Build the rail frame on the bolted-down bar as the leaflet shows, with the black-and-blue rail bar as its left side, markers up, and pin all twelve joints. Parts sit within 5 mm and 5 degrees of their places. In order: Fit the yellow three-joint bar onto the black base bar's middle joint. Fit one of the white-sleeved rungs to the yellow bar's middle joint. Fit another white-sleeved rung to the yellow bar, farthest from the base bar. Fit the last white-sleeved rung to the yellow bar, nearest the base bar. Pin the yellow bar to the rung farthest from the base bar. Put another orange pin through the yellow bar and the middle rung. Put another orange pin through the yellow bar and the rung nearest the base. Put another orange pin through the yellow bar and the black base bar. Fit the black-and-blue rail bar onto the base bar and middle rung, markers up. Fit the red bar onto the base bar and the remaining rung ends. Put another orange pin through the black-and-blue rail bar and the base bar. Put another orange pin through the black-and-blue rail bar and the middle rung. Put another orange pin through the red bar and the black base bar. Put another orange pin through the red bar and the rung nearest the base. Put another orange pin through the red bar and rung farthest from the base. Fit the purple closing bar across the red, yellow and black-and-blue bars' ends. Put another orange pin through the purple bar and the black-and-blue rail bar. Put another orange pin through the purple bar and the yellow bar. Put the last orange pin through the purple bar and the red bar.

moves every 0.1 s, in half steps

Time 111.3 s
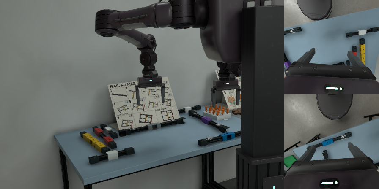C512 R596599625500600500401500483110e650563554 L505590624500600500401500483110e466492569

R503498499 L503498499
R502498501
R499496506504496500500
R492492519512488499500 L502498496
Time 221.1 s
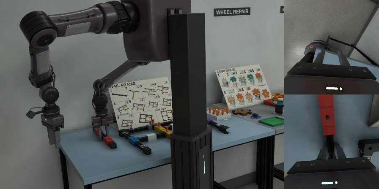C512 R438647667500600500591500542023e500536676 L403613559500600500436500577044e419495504

R502498499498500501470
hold
R504494499500500500500
R504476499
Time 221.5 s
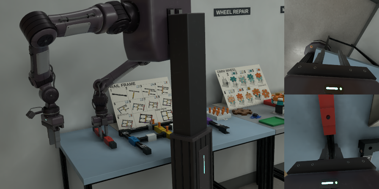C512 R438646667500600500591500542020e500536676 L403613559500600500436500577044e419495504

R503456501
R508440499
R517432493
R541434484
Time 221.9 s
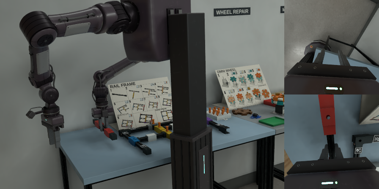C512 R440633666499600500591500541020e505532685 L403613559500600500436500577044e419495504

R564438477
R583446472
R592452471e556492540
R596462471e557492536
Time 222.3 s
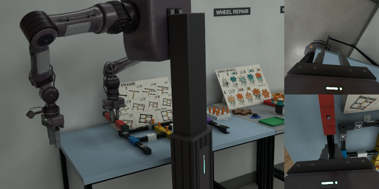C512 R458622660499600500591501541020e518531696 L403613559500600500436500577044e419495504

R599468472e552486535
R603478477e552480534
R604486481e558484529
R604496485499504498500e566492521
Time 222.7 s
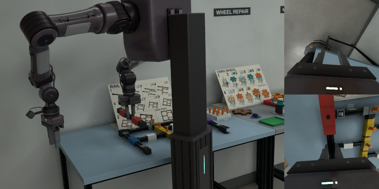C512 R480618655499600500591500541020e531528703 L403613559500600500436500577044e419495504

R603502490499512498500e573494517
R595506495500536500500
R585506499500560500500
R582506500498570501500
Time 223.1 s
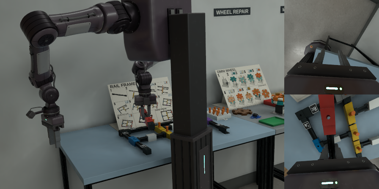C512 R500619654500600500600500508020e548527705 L403613559500600500436500577044e419495504

R581506505498572501500
R583506509500572500500
R582506511500572500500
R580506514500572500500
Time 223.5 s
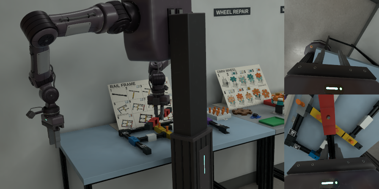C512 R518621656500600500588500453020e568521705 L403613559500600500436500577044e419495504

R580504518500574500500
R579504521500572500500
R580506523500572500500
R579506525498572501500
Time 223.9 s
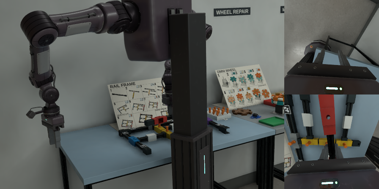C512 R535622661500600500549500413020e584509702 L403613559500600500436500577044e419495504

R576506529500572500500
R574506531500572500500
R573506534500572500500
R573508538500572500500
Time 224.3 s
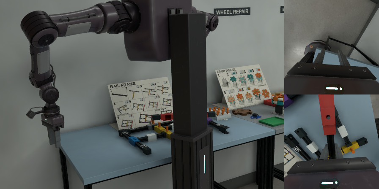C512 R551624668500600500494500400020e592497700 L403613559500600500436500577044e419495504

R571510539500572500500
R571512539500572500500
R570514541500572500500
R567516545500572500500
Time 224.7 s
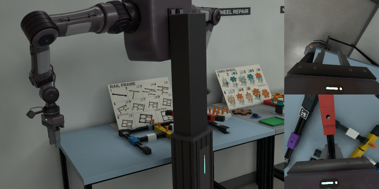C512 R566627678499600500442500419020e595490698 L403613559500600500436500577044e419495504

R567520545499572498500
R562530544500570500500
R555540541500562500500
R537550529500542500500
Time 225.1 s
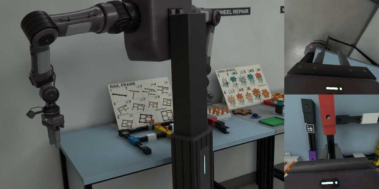C512 R579635688500600500410500457020e595491698 L403613559500600500436500577044e419495504

R518556512502520499500
R505554502502506499500
R502546499
R499526498
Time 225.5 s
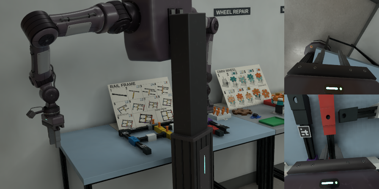C512 R580647689500600500408500462020e592502699 L403613559500600500436500577044e419495504

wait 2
R502498499
R502498499500500500509
R499502498
R495504498
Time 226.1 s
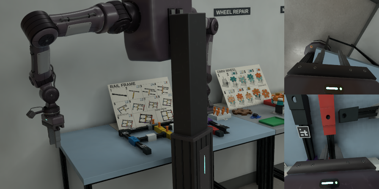C512 R580647688500600500408500461020e592503699 L403613559500600500436500577044e419495504

R492504497
R490504497501502502500
R492504497
hold
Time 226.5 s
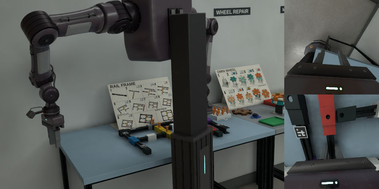C512 R579647688500600500407500462020e592504699 L403613559500600500436500577044e419495504

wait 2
R499500498
hold
R499500498
hold
R499500498
R494500496
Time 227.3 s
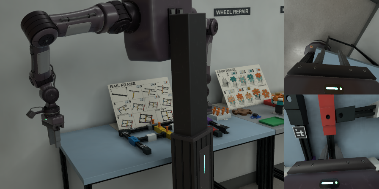C512 R578647688500600500407500462020e592504699 L403613559500600500436500577044e419495504

R488500492
R486500492
R490500495
hold
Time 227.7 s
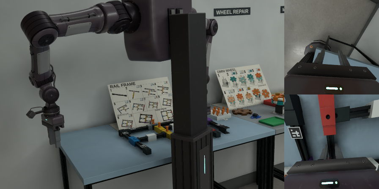C512 R576648687499600500407500462020e591504699 L403613559500600500436500577044e419495504

hold
hold
R497500497
R492500495
R486500492500496500500
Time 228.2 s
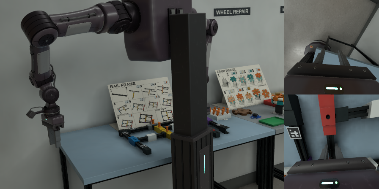C512 R575648686500600500407500462020e591505699 L403613559500600500436500577044e419495504

R486500492500492500500
R486502492498492501500
R486500492498494501500
hold
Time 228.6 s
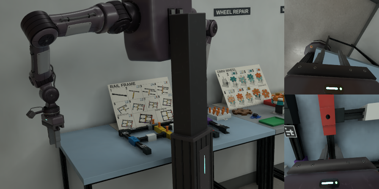C512 R571648685500600500410499457020e591506699 L403613559500600500436500577044e419495504

R497500497500498500500
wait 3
R502500499500500500524
hold
hold
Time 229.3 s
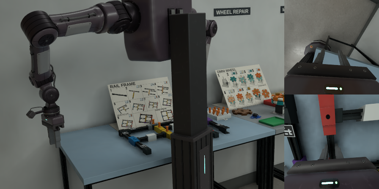C512 R571648685500600500410500457020e591506699 L403613559500600500436500577044e419495504

hold
hold
hold
hold
hold
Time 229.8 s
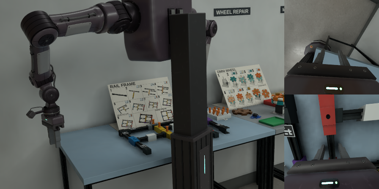C512 R571648685500600499410500457044e591506699 L403613559500600500436500577044e419495504

R499488498
R502468499
R503452503502498499500
R506444504500492500500
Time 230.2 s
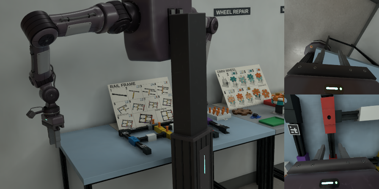C512 R571642685500600500410500456044e592500699 L403613559500600500436500577044e419495504

R512448515500478500500
R523462532501458502500
R532476543500442500500
R537486550500432500500
